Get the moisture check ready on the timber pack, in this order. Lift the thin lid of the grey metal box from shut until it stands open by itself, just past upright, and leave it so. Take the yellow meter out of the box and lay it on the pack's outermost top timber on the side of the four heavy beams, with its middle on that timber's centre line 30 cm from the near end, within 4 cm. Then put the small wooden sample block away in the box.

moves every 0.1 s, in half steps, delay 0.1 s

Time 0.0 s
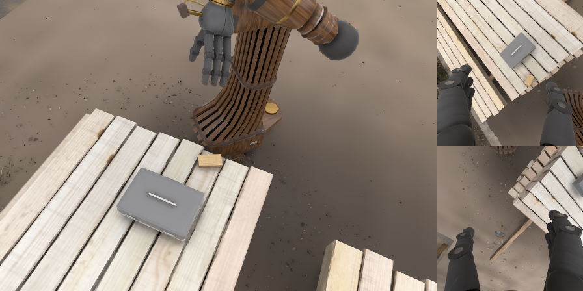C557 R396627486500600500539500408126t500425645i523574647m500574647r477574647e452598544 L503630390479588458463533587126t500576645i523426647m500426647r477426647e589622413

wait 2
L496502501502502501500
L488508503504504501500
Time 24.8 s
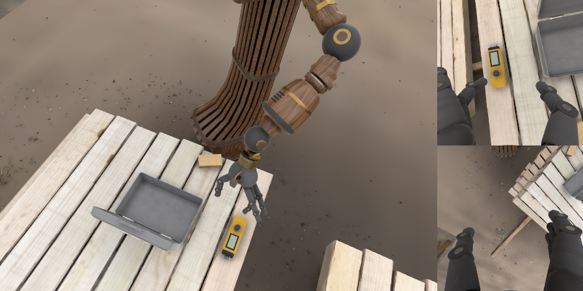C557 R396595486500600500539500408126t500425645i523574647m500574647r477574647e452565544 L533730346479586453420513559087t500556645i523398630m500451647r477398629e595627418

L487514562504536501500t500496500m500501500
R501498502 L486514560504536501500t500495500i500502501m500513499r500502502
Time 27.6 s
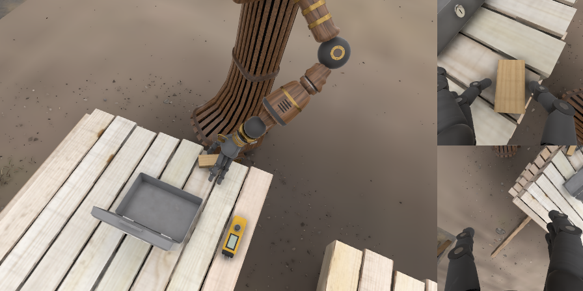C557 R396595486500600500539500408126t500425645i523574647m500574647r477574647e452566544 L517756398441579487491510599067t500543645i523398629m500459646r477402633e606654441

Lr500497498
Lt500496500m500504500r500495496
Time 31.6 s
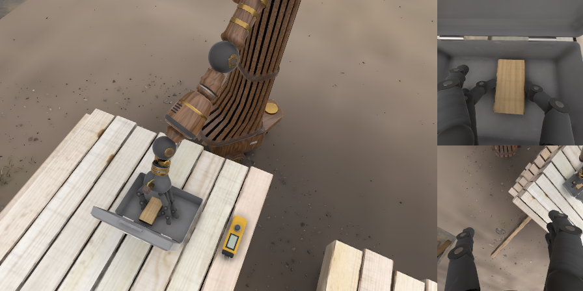C557 R396595486500600500539500408126t500425645i523574647m500574647r477574647e452566544 L467756345484579441408510539044t500532644i523422645m500471646r477416643e519663437

hold
hold
hold
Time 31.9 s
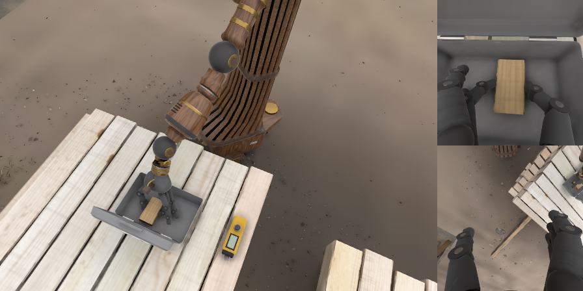C557 R396595486500600500539500408126t500425645i523574647m500574647r477574647e452566544 L467756345484579441408510538044t500532644i523422645m500471646r477416643e519663437

L501498502
hold
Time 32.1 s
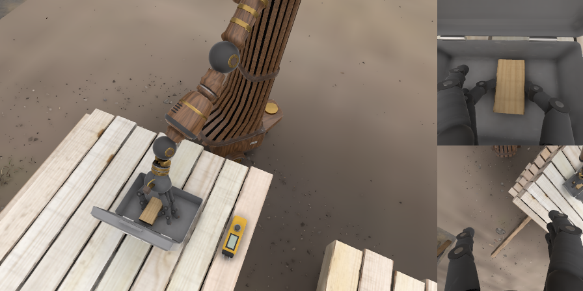C557 R396595486500600500539500408126t500425645i523574647m500574647r477574647e452566544 L467756345484579441408510538044t500532644i523422645m500471646r477416643e519663437

hold
hold
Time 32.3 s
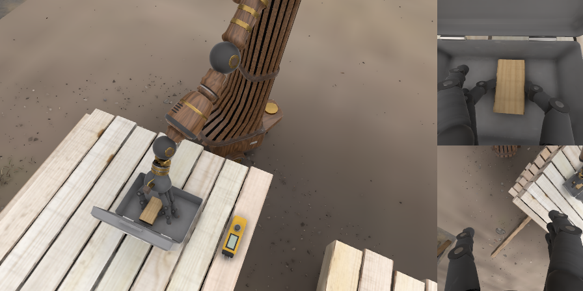C557 R396595486500600500539500408126t500425645i523574647m500574647r477574647e452566544 L467755345484579441408510538044t500532644i523422645m500471646r477416643e520664437

Lt500485496m500523493r500497498
Lt500497500m500504500r500499500
Lt500501500m500499500
Lt500502500m500498500
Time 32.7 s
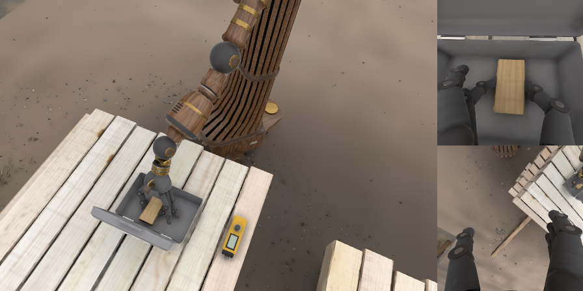C557 R396595486500600500539500408126t500425645i523574647m500574647r477574647e452566544 L467755345484579441408510538045t500532644i523422645m500470646r477417644e520664437

Lt500503500m500498500
Lt500506500i500495498m500494500r500497498
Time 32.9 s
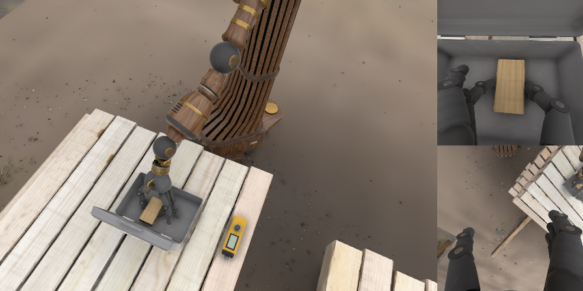C557 R396595486500600500539500408126t500425645i523574647m500574647r477574647e452566544 L467755345484579441408510538049t500534644i523422645m500467646r477416643e520664437

Lt500509500i500486492m500491500r500490493
Lt500507500i500483491m500493500r500487490
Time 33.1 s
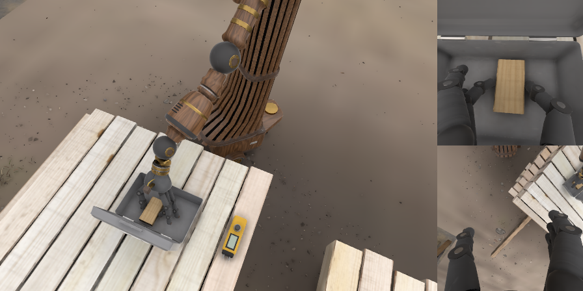C557 R396595486500600500539500408126t500425645i523574647m500574647r477574647e452566544 L467755345484579441408510538055t500537645i523420644m500465647r477414642e520664437

Li500484490r500487490
Li500489492r500491493
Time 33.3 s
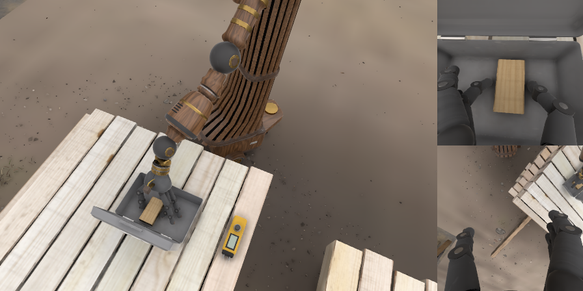C557 R396595486500600500539500408126t500425645i523574647m500574647r477574647e452566544 L467755345484579441408510538064t500541645i523408637m500460647r477406636e520664437

L502492499i500493494r500494495
L502476501
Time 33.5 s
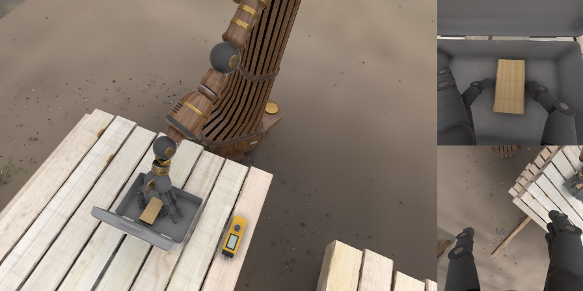C557 R396595486500600500539500408126t500425645i523574647m500574647r477574647e452566544 L467755345484579441408510538065t500542645i523401633m500459647r477400631e520664437

L504458505
L505444509i500496496r500499499
